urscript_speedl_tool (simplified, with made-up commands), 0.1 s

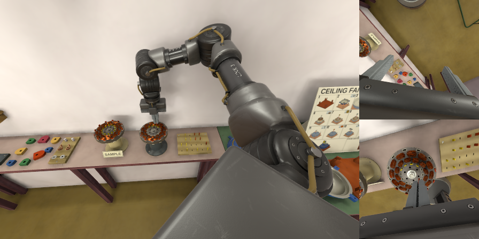R -118 473 497, 0 100 0, 100 0 7, 2. L -554 195 110, 0 100 0, -69 0 -72, 110. Base. Head -46 43. Camera 693, 0 68 73, 100 0 0

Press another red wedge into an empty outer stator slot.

right: speedl(in_tool([0.005, -0.203, 0.030, 0.00, 0.00, 0.00]), a=5)
right: rq_move(255)
left: speedl(in_tool([0.000, 0.000, 0.000, 0.00, 0.00, 0.00]), a=5)
left: rq_move(0)
set_base([0.000, 0.000, 0.00])
set_head([0.00, 0.00])
